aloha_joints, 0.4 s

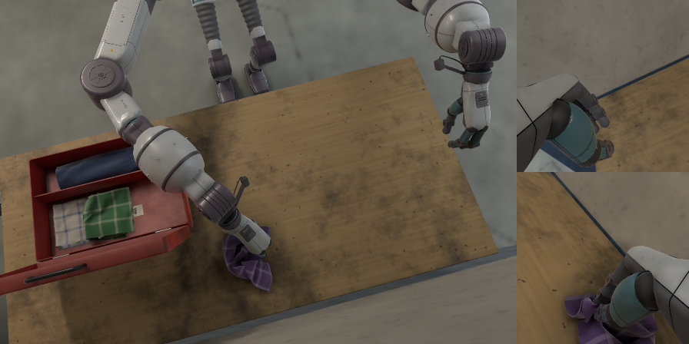R joints 128 34 -98 65 90 -46 6, 1016 -188 835, 4 1 -100, 90 43 3, 0, tips 20 46 154, 30 63 155, 5 63 154. L joints 99 49 -32 83 59 -77 18, 922 425 993, 14 -14 -98, -99 1 -14, 23, tips 21 -36 153, 30 -79 155, 6 -79 155. Torso joints 280. Base. Camera 1165 -187 2020, -29 6 -96, 30 95 -4
[1.735, 0.859, -0.557, 1.451, 1.026, -1.347, 0.317, 0.19, 0.021, -0.036, 0.153, 0.030, -0.079, 0.155, 0.006, -0.079, 0.155, 2.230, 0.594, -1.704, 1.128, 1.563, -0.797, 0.112, 0.00, 0.020, 0.046, 0.154, 0.030, 0.063, 0.155, 0.005, 0.063, 0.154, 0.280, 0.000, 0.000, 0.000]

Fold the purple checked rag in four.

[1.735, 0.859, -0.557, 1.452, 1.026, -1.347, 0.317, 0.19, 0.021, -0.036, 0.153, 0.030, -0.079, 0.155, 0.006, -0.079, 0.155, 2.260, 0.598, -1.689, 1.145, 1.556, -0.837, 0.136, 0.00, 0.025, 0.082, 0.138, 0.028, 0.039, 0.144, 0.007, 0.053, 0.149, 0.280, 0.000, 0.000, 0.000]
